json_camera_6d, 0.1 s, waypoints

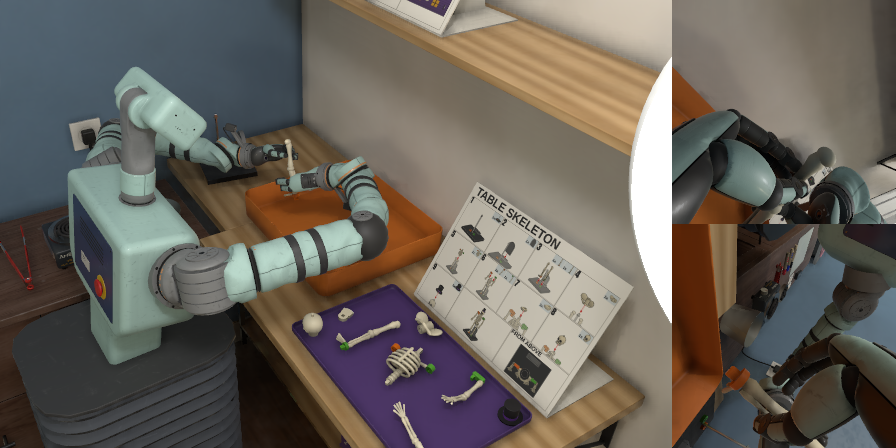R -107 -103 1696, -33 -12 93, -94 16 -31, 30, tips 13 18 105, 18 60 105, 4 60 105. L -116 -171 1701, 54 20 -82, -84 15 -51, 6, tips 12 -28 105, 18 -47 106, 4 -47 106. Base. Camera 1059, 2 -82 -57
{"right": {"position": [-0.107, -0.103, 1.696], "rotation": [0.112, 0.979, 0.169, -0.936, 0.162, -0.313], "gripper": 0.030, "thumb": [0.013, 0.018, 0.105], "index": [0.018, 0.060, 0.105], "middle": [0.004, 0.060, 0.105]}, "left": {"position": [-0.116, -0.171, 1.701], "rotation": [-0.019, -0.968, -0.251, -0.844, 0.150, -0.515], "gripper": 0.006, "thumb": [0.012, -0.028, 0.105], "index": [0.018, -0.047, 0.106], "middle": [0.004, -0.047, 0.106]}, "base": [0.000, 0.000, 0.000]}

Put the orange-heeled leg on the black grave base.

{"right": {"position": [-0.104, -0.102, 1.689], "rotation": [0.111, 0.979, 0.168, -0.936, 0.160, -0.313], "gripper": 0.029, "thumb": [0.013, 0.017, 0.105], "index": [0.018, 0.060, 0.105], "middle": [0.004, 0.060, 0.105]}, "left": {"position": [-0.116, -0.171, 1.701], "rotation": [-0.019, -0.968, -0.251, -0.844, 0.150, -0.515], "gripper": 0.000, "thumb": [0.014, -0.041, 0.101], "index": [0.017, -0.038, 0.103], "middle": [0.004, -0.043, 0.104]}, "base": [0.000, 0.000, 0.000]}
